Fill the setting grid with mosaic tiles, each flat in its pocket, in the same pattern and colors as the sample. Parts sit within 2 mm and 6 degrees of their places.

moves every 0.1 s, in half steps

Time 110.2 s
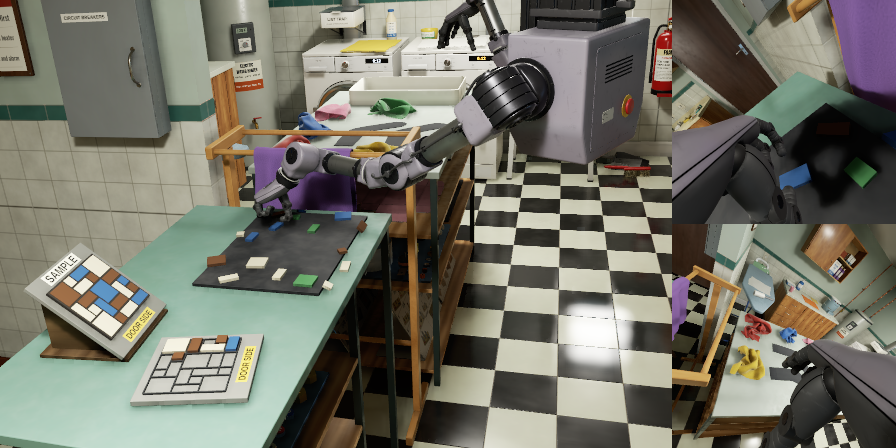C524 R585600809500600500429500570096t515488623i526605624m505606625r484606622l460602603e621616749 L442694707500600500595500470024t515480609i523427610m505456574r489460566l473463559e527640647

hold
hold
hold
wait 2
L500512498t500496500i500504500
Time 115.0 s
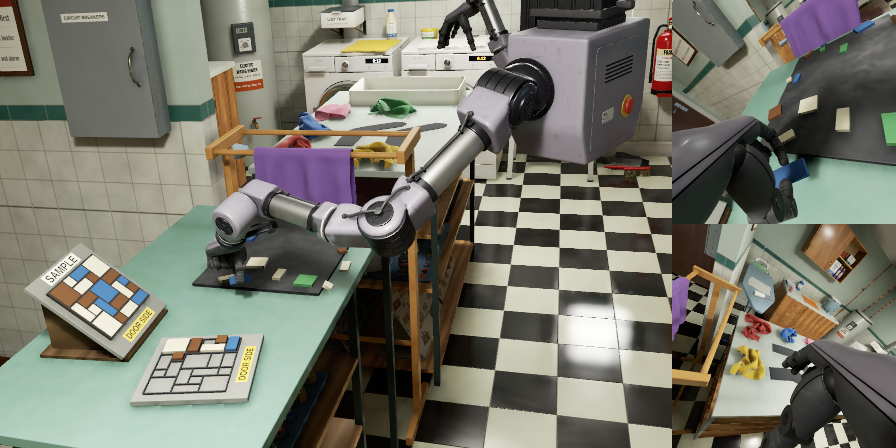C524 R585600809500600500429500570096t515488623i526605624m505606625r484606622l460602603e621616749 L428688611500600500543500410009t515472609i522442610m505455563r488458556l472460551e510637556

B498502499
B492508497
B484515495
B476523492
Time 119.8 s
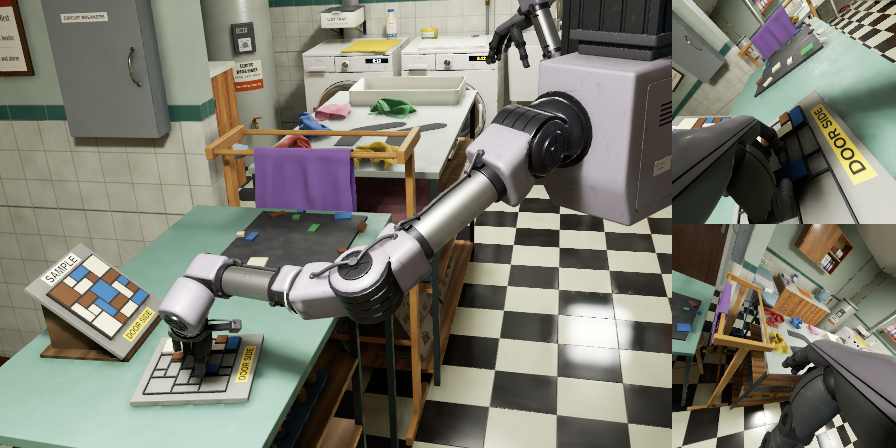C524 R607600733500600500439500579096t515488623i526605624m505606625r484606622l460602603e635616669 L420696536490599501512502401009t515472609i522442610m505455563r488457556l472460551e498629483

Lt500501500i500499500
L504500500
L502490500t500502500i500498500
L502480504t500502500i500497500m500501502r500501502l500501501
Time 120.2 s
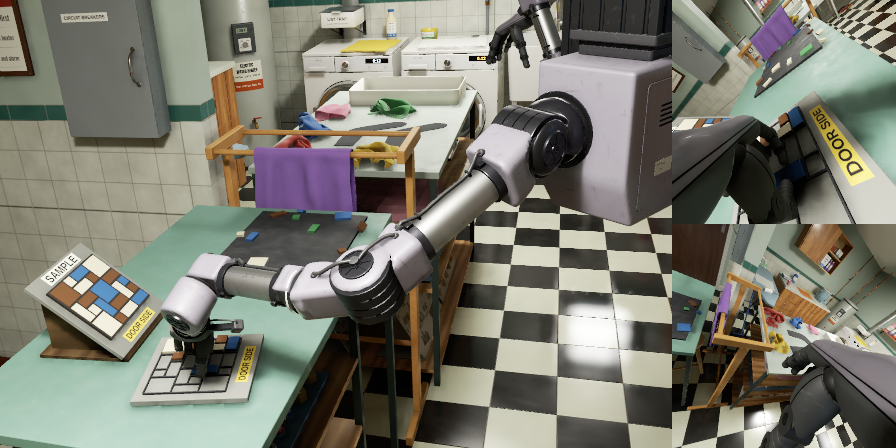C524 R607600733500600500439500579096t515488623i526605624m505606625r484606622l460602603e635616669 L420695535490599501512502401010t515473609i522441610m505455563r488457556l472460551e498628482

L513474521500502502500t501504500i501493500m500501505r500501505l500501504
L530472543498504504500t500507501i501490500m500502507r500501505l501502506
L547474564498504508500t500508501i501489500m500501507r500501505l501502506
L557480578500504510500t500505500m500500506r500501505
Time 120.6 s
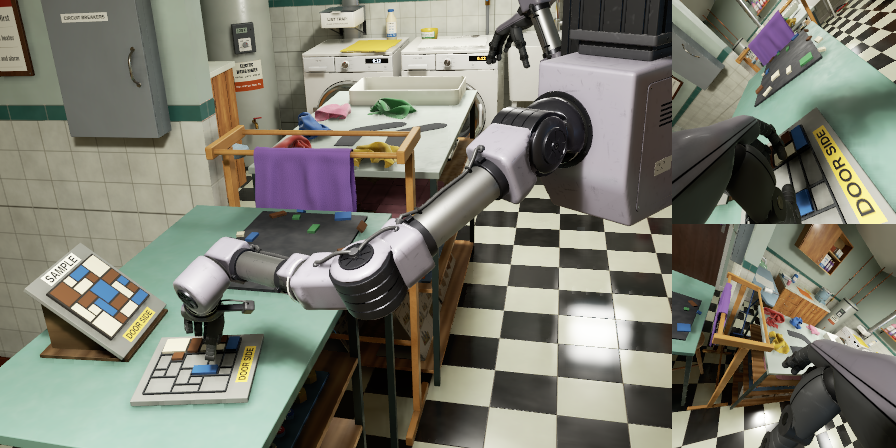C524 R607600733500600500439500579096t515488623i526605624m505606625r484606622l460602603e635616669 L426689544486599500510501401021t515480610i523431610m505457570r488458561l473462557e499623477

L562490583502506510500t500501499r500501504l500501502
L562496587502506510500t500499499m500499503r500501503l500500501
L562500585500506510500r500501502l500500501
L562502585501506512500m500500501
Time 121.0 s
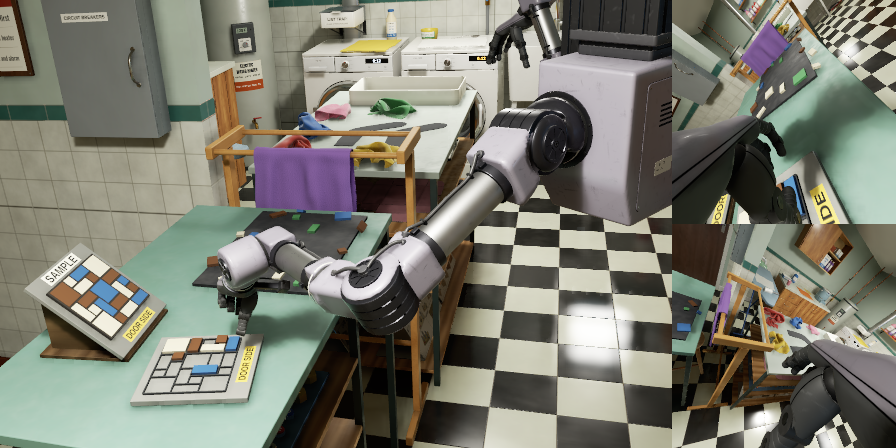C524 R607600733500600500439500579096t515488623i526605624m505606625r484606622l460602603e635616669 L439688562479598501506502400024t515481609i523427610m505456574r489460565l473463559e503632478

L560500586501506512500t500499500
L560500584501506512500
L560500584501504512500
L562502585500504510500
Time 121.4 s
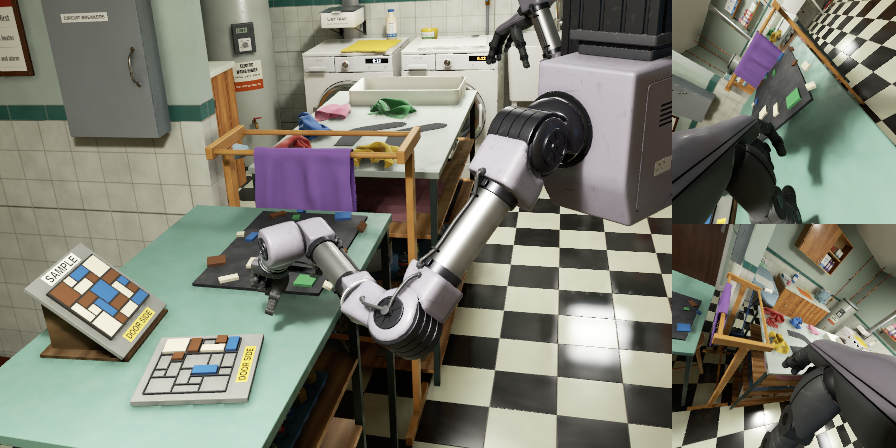C524 R607600733500600500439500579096t515488623i526605624m505606625r484606622l460602603e635616669 L451688580470595502502503400024t515480609i523427610m505456574r489460566l473463559e514653492

L562502585500506510500
L558502582499506512500
L562502585499506512500
L562502587500504510500
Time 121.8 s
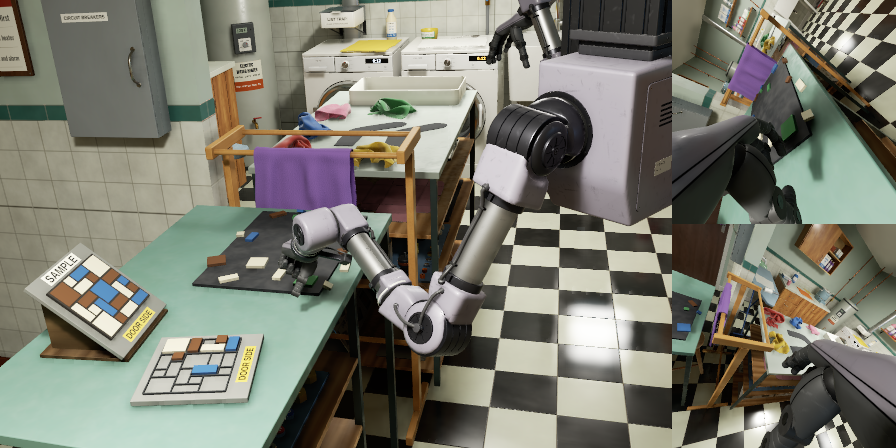C524 R607600733500600500439500579096t515488623i526605624m505606625r484606622l460602603e635616669 L464688598463593504497503400023t515480609i523427610m505456574r489460566l473463559e530668516

L560510586501504512500
L559522580499506512500
L547524564498504508500
L532520545500502506500
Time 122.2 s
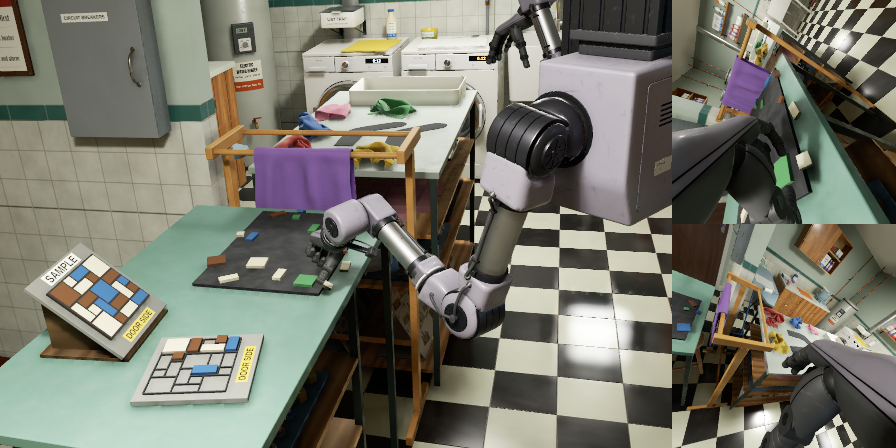C524 R607600733500600500439500579096t515488623i526605624m505606625r484606622l460602603e635616669 L476691615456590505493502400023t515480609i523427610m505456574r489460566l473463559e548673537

L515516521500502504500
L506514506
hold
hold
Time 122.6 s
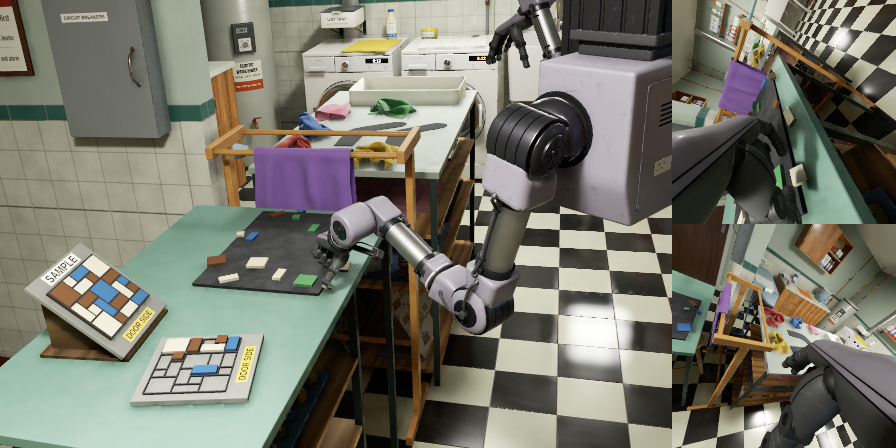C524 R607600733500600500439500579096t515488623i526605624m505606625r484606622l460602603e635616669 L478694618455589505493502400023t515480609i523427610m505456574r489460566l473463559e552673540

hold
hold
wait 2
L502510500508506508500t500497500i499504500
L504520500515512513500t500495500i499505500
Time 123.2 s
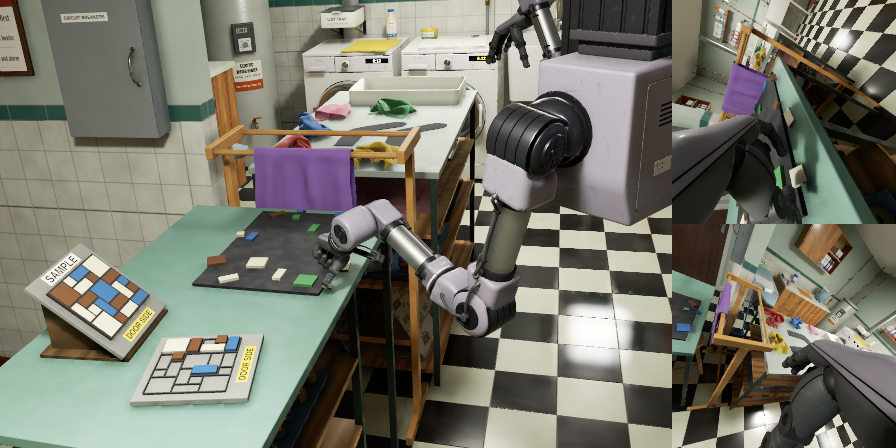C524 R607600733500600500439500579096t515488623i526605624m505606625r484606622l460602603e635616669 L478695618452587510490506401021t515479609i523429610m505456574r489460566l473463559e553674538

L500524498511510512500i499505500
L492520502i499505500
L492512502i499505500
L496504500t500499500i499505500
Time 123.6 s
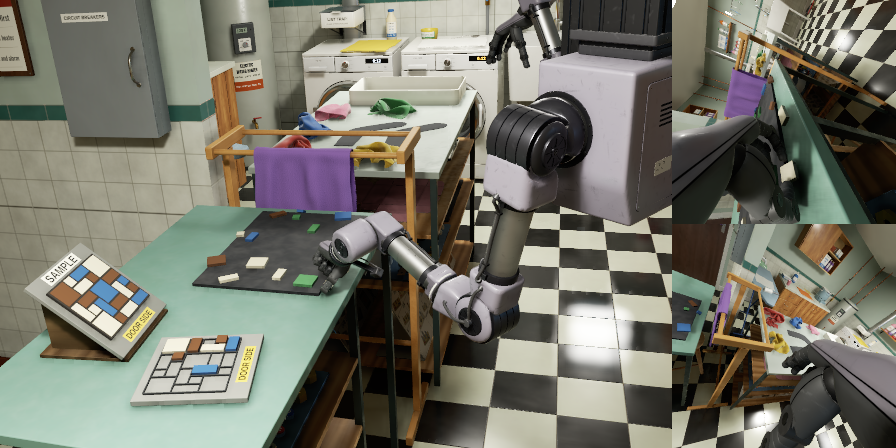C524 R607600733500600500439500579096t515488623i526605624m505606625r484606622l460602603e635616669 L477699618449585514486509401014t515475609i522435610m505456574r489460566l473463559e553674535

Lt500498500i499506500
Lt500497500i499506500
Lt500496500i499506500
Lt500500499i500501499
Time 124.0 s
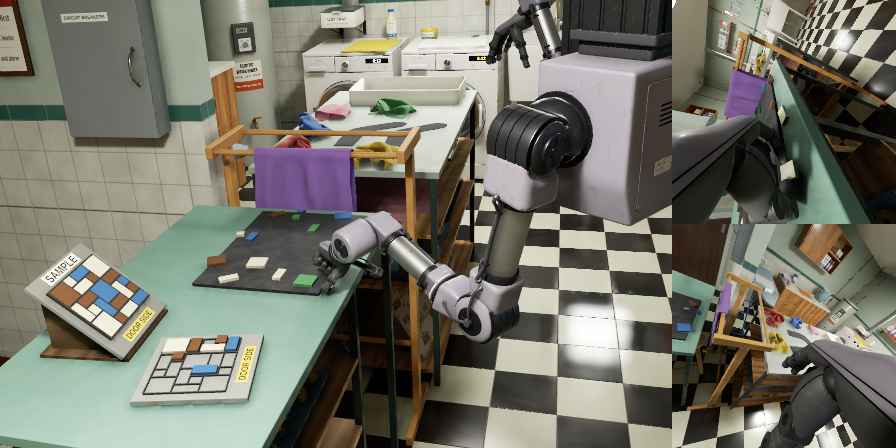C524 R607600733500600500439500579096t515488623i526605624m505606625r484606622l460602603e635616669 L477699618449585514486509401009t515473609i522441611m505456574r489460566l473463559e553674534

Lt501498499i500503498m500500499r500500499
Lt501495497i500505496m500500497r500500497l500500498
Lt501493498i500506497
Lm500500497r500500497l500500497
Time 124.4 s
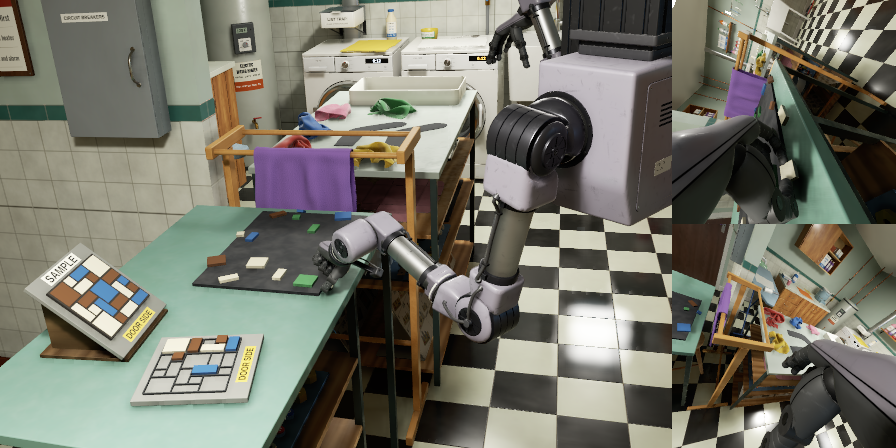C524 R607600733500600500439500579096t515488623i526605624m505606625r484606622l460602603e635616669 L477699618449585514486509401009t515472608i522441609m505456572r489460563l473463558e553674534

Lt501493498i500508497m500500497r500500497
Lm500500497l500500498
L500498500m500500497r500500497l500500498
L500490500m500500497r500499497l500500498
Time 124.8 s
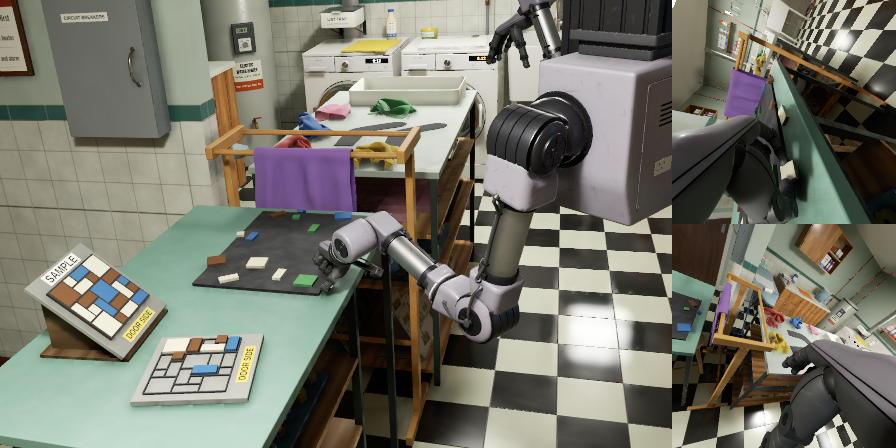C524 R607600733500600500439500579096t515488623i526605624m505606625r484606622l460602603e635616669 L477698618449585514486508401008t515472608i522441610m505456568r489460560l473463555e553674534

L498480496
L485468479500498496500m500500497r500499497l500499498
L468458455500496494500
L451460430500496492500m500500497r500499498l500499498
